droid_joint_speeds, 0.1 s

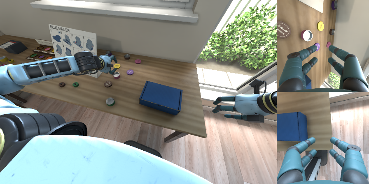R joints 131 84 -121 135 -86 77 -38, 393 -253 173, 25 17 -95, 1 -98 -18, 36, tips 19 -26 131, 19 26 131, -19 26 131, -19 -26 131. L joints 114 91 -120 135 -139 57 64, 499 334 162, 76 6 -64, 64 6 76, 28, tips 19 22 131, 19 -22 131, -19 -22 131, -19 22 131. Torso joints 587. Base. Head 20 55. Camera 120 25 536, 53 20 -82, 34 -94 0

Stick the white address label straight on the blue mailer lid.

[0.00, -0.04, 0.01, 0.01, 0.00, 0.00, 0.04, 0.67, 0.000, 0.000, 0.000, 0.000, 0.000, 0.000, 0.000, 0.000, 0.000, 0.000, 0.000, 0.000, 0.00, 0.03, 0.00, -0.01, 0.01, -0.03, -0.03, 0.75, 0.000, 0.000, 0.000, 0.000, 0.000, 0.000, 0.000, 0.000, 0.000, 0.000, 0.000, 0.000, 0.000, -0.001, 0.028, 0.00, 0.00, 0.00]
